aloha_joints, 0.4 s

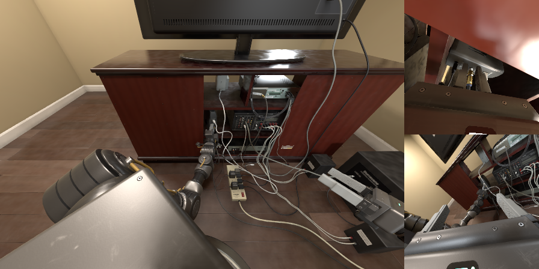R joints 37 26 -16 123 -62 -1 -84, 493 -47 489, 25 97 -7, 87 -25 -43, 110. L joints 19 -2 25 76 11 6 94, 668 514 248, 81 58 12, -23 13 97, 18. Torso joints 226. Head 45 41. Camera 110 59 812, 53 53 -66, 70 -71 0
[0.333, -0.033, 0.438, 1.321, 0.189, 0.111, 1.636, 0.16, 0.639, 0.457, -0.275, 2.144, -1.074, -0.017, -1.474, 1.00, 0.226, 0.780, 0.722]

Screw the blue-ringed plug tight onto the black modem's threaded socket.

[0.427, -0.077, 0.582, 1.083, 0.101, 0.513, 1.984, 0.16, 0.639, 0.457, -0.275, 2.144, -1.074, -0.016, -1.474, 1.00, 0.226, 0.782, 0.721]
